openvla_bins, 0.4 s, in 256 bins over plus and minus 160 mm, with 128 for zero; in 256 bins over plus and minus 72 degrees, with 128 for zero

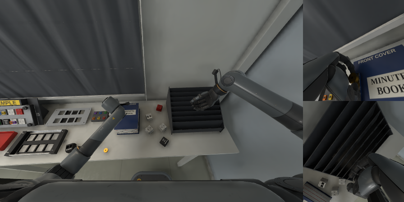R 249 11 600, -87 34 36, 50 54 68, 13, tips 17 32 123, 25 62 125, 6 61 125, -14 62 121. L -244 64 752, 1 64 77, 41 70 -58, 11, tips 17 -25 108, 25 -62 109, 6 -44 74, -13 -40 66. Base. Head 0 50. Camera 722, 0 -64 -77

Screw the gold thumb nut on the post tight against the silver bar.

128 128 128 128 128 128 36 128 128 128 128 128 128 128 128 128 128 128 128 131 126 130 129 183 195 0 128 124 126 127 132 126 128 128 124 128 128 124 128 128 128 128 128
